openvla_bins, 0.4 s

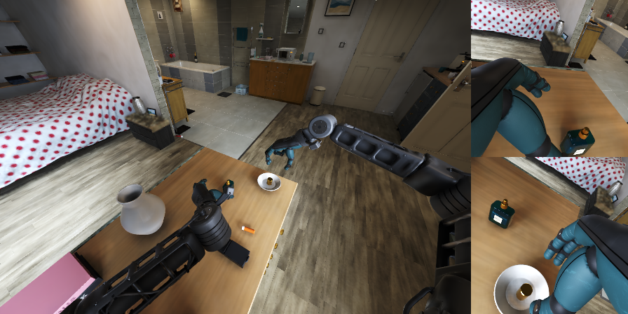R 175 29 652, -5 81 58, -86 -33 38, 58, tips 15 10 124, 24 84 125, 6 83 125, -10 40 66. L -67 116 563, 37 6 93, 87 34 -37, 96, tips 15 12 123, 24 -106 124, 6 -106 125, -10 -40 66. Base. Camera 585, 0 -76 -65

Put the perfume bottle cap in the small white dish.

done
